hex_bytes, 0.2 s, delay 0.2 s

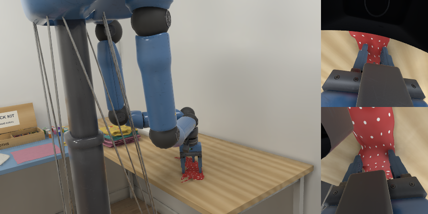R 100 554 1249, 0 100 1, 99 0 -11, 63. L 99 554 1373, -1 100 0, -99 -1 11, 32. Base. Camera 1368, -1 20 98, 100 7 0

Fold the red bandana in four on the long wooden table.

8008008008008008004B27F97E880B810803800844800800800
